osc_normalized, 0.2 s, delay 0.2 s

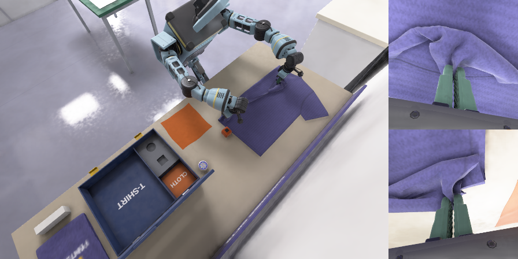R 595 -231 846, -46 -1 -89, 0 -100 1, 5. L 686 226 846, -11 0 -99, 0 -100 0, 5. Base. Camera 957 -749 1850, -37 26 -89, 68 73 -6

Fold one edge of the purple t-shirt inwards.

[-0.041, -0.001, 0.017, 0.000, 0.000, 0.000, 0.88, -0.086, 0.001, 0.066, 0.005, 0.033, -0.001, 0.89, 0.000, 0.000, 0.000]
